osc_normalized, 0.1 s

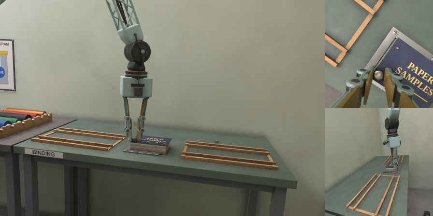R 538 -440 67, 0 0 -100, 58 -81 0, 25. Base. Camera -426 -898 369, 93 33 -17, 34 -94 5

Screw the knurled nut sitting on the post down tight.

[0.000, 0.000, 0.000, 0.002, 0.002, 0.245, 0.72, 0.000, 0.000, 0.000]
